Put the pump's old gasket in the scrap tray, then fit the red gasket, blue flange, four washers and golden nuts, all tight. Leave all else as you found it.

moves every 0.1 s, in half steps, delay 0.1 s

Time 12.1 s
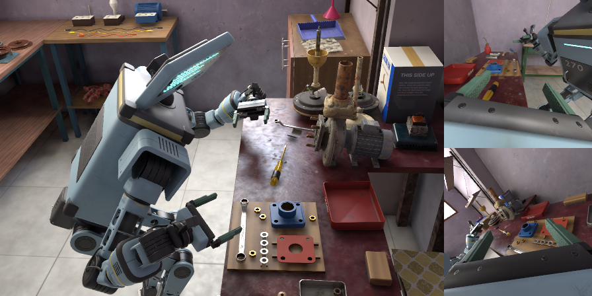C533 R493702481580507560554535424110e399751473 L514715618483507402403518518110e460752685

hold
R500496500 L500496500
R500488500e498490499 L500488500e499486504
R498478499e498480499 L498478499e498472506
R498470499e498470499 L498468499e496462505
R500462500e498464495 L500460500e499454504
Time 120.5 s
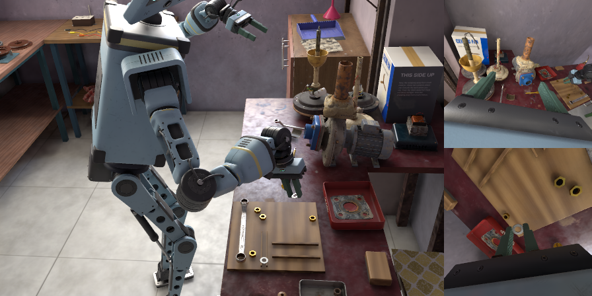C533 R549730534533594489417534543022e477689489 L530650677578539452448500415090e437670745

R539494604484476476500
R531498601482476476500
R524500598481478477500
R516500595479480477500
R512500595479480477500
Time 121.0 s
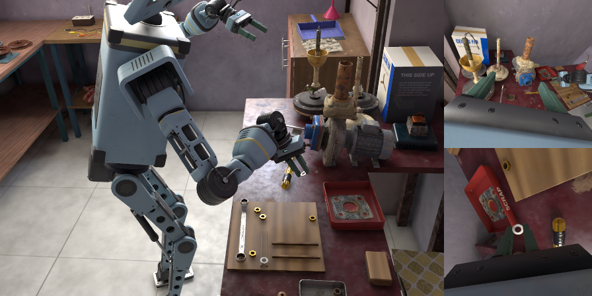C533 R559729563557580482421559515022e488699508 L530650677578539452448500415090e437669745

R506500593477480476500
R501500591477482476500
R495500588477482476500
R491500587478484474500
R487502587476484473500
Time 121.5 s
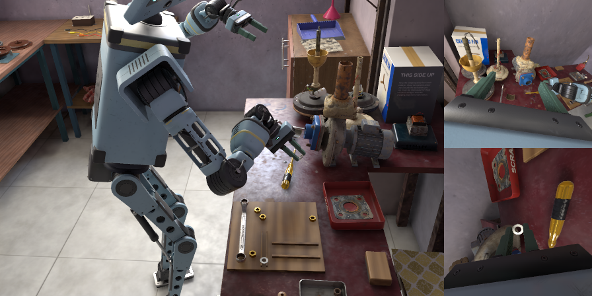C533 R559729585575563479434575491022e493705527 L530650677578539452448500415090e437669745

R485502587475484475500
R483500586475484475500
R483500586477484476500
R483502586477484476500
R485502587475482475500
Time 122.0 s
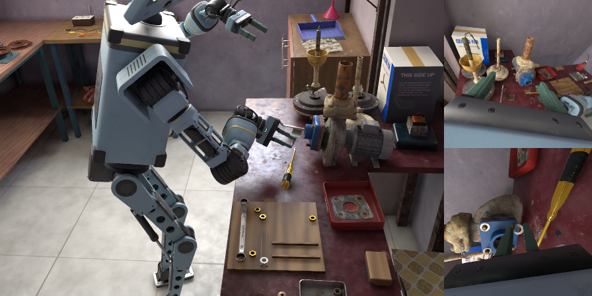C533 R555730609590538479457583465022e494708546 L530650677578539452448500415090e437669745

R487502587475482475500e502494570
R494504579479486477500e503490568
R520514553485490483500
R545522527490494492500
R553522506496496499500
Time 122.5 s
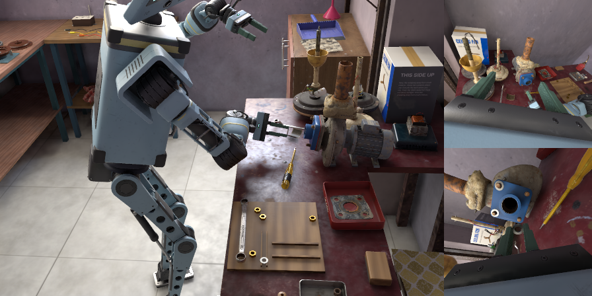C533 R556732628598515485479581445022e495706562 L530650677578539452448500415090e437669745

R545518496
R526512495
hold
R500500500
hold
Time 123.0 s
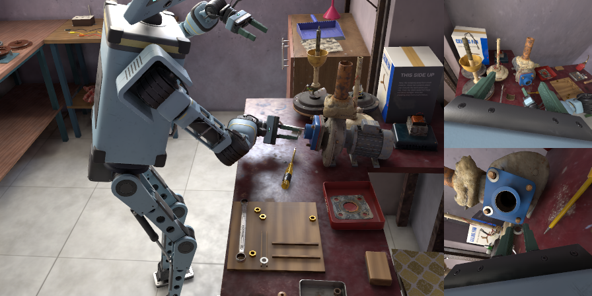C533 R563735628598515487480580444022e496705563 L530650677578539452448500415090e437669745

R503500497
R517502494
R532504491
R533504492
R526504495
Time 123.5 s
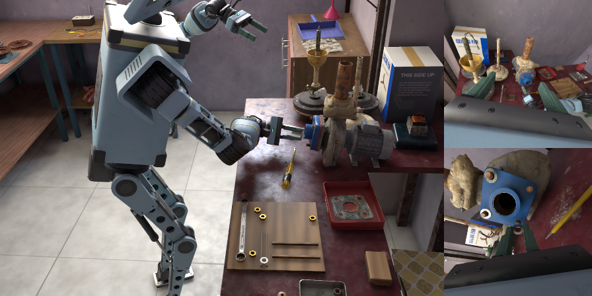C533 R569736626598515486480580444022e497703563 L530650677578539452448500415090e437669745

R514502497
R504500500
hold
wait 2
R504502500
R507502498
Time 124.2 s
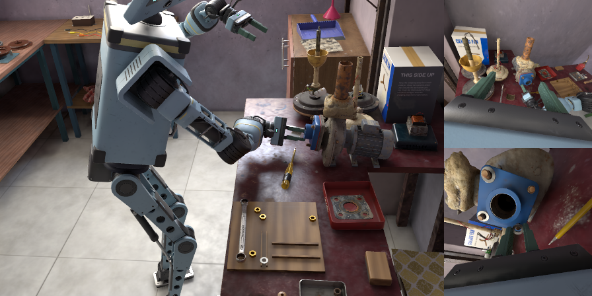C533 R571736626598515487480580444022e498703563 L530650677578539452448500415090e437669745

R509502499
R509502499
R512502498
R512500498
R509500499
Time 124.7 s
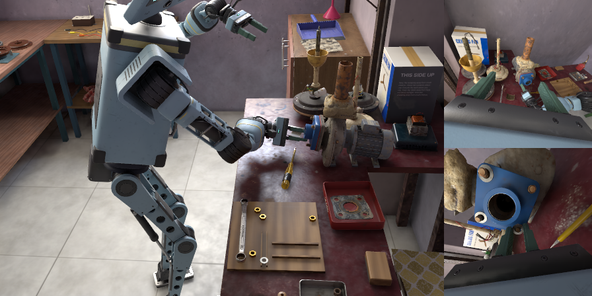C533 R573736626598515486480580444022e499702564 L530650677578539452448500415090e437669745

R507502498
R504502500
hold
hold
R503500499500500500510
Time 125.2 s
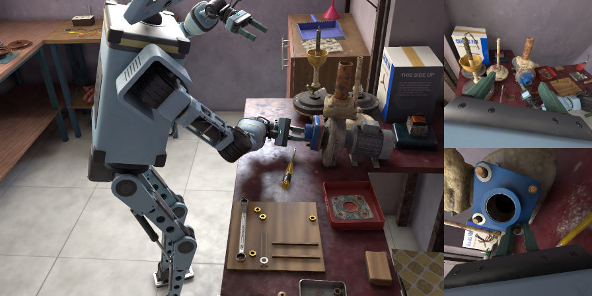C533 R574737626598515487480580444022e499702564 L530650677578539452448500415090e437669745

R503500499500500500506
hold
hold
hold
hold
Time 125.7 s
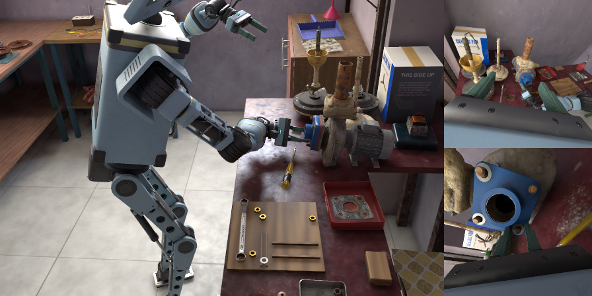C533 R574737626598515487480580444027e499702564 L530650677578539452448500415090e437669745

R480494503
R455490504
R437488507
R436486505502502501500e489510489
R443486486507506505500
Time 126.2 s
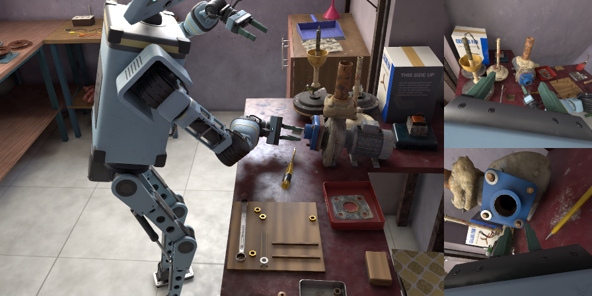C533 R563734627598516486479581445028e496705561 L530650677578539452448500415090e437669745

R456488459512512509500
R475494434516516513500
R491494419521520517500
R500496412522522520500
R500496412522522520500
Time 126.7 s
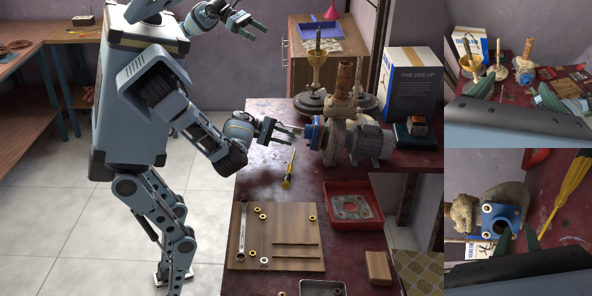C533 R556732609592532476461584462028e494708547 L530650677578539452448500415090e437669745

R501496410523522518500e494498433
R499496411525522518500e494494433
R499496411524522520500
R498498413522520520500
R496498412522520520500
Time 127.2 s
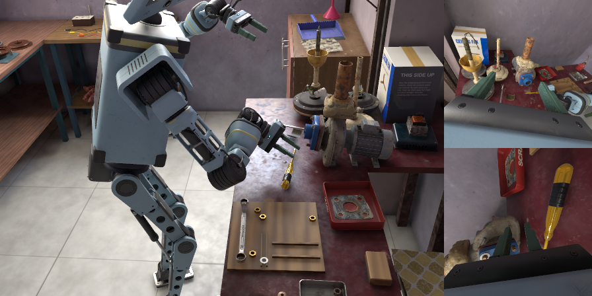C533 R556731585578554469441580491028e491707529 L530650677578539452448500415090e437669745

R492496411522522520500
R489496408522522520500
R487498407522522520500
R484498405522522520500
R478498403520520519500e472472424
